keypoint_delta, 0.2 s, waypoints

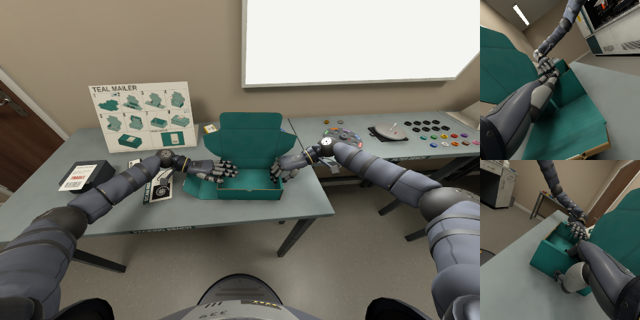R 152 531 366, -35 92 -18, -93 -36 -5, 3, tips 16 40 120, 20 58 125, 4 57 124, -12 58 120, -27 60 110. L -93 555 373, 48 87 -10, -87 49 -1, 28, tips 55 -104 74, 27 -144 97, 4 -150 106, -18 -144 98, -41 -127 79. Base. Head 0 48. Camera 1411, 0 74 67, 100 0 0

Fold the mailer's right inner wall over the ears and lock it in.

R500533501493495487502498489t501518493i500484494m500495498r500500500l500496499 L501505504495502497503499498t500500501i500500500m500497496r500500500l501499496 B500500500
